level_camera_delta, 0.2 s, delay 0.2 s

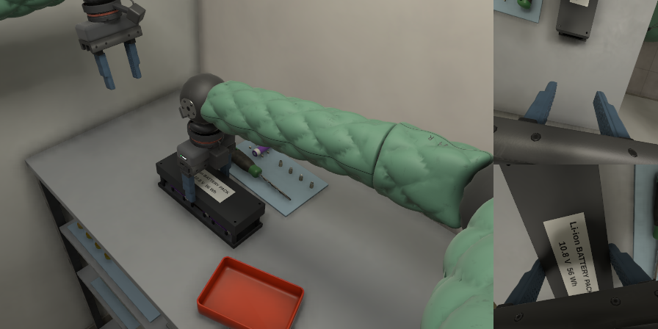R -57 631 640, 0 100 0, 70 0 72, 83. L -236 470 779, 15 98 -13, -70 1 -72, 52. Base. Camera 698, 2 67 74, 100 -4 0

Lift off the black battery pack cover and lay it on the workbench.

R566487478500500500495 L500500500 B500500500
